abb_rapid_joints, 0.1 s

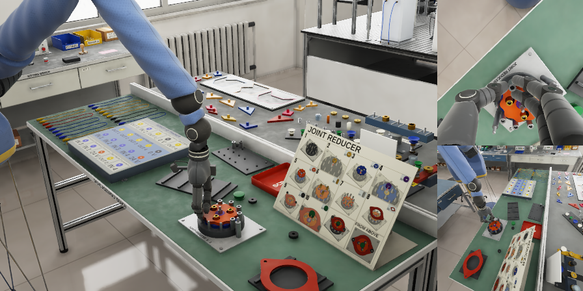R joints 19 129 -90 110 -22 20 72, 85 -891 83, -1 4 -100, 98 19 -1, 5, tips 0 -15 176, 15 13 177, -15 13 178. Torso joints 693. Base. Camera -1157 -1422 905, 85 32 -41, 32 -94 -6
MoveAbsJ [19.4,129.5,-89.6,110.4,-21.8,19.7,72.2], vmax, fine, tool0;
g_MoveTo 5.0;
Set_thumb [0.0,-14.6,175.8];
Set_index [15.2,12.8,177.3];
Set_middle [-15.2,12.9,177.6];
Set_torso [692.8];
Set_base [0.0,0.0,0.0];

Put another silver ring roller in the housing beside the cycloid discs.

MoveAbsJ [19.6,128.7,-89.8,110.1,-21.7,19.1,72.2], vmax, fine, tool0;
g_MoveTo 3.3;
Set_thumb [0.0,-13.4,175.3];
Set_index [15.2,12.7,176.9];
Set_middle [-15.2,12.1,177.1];
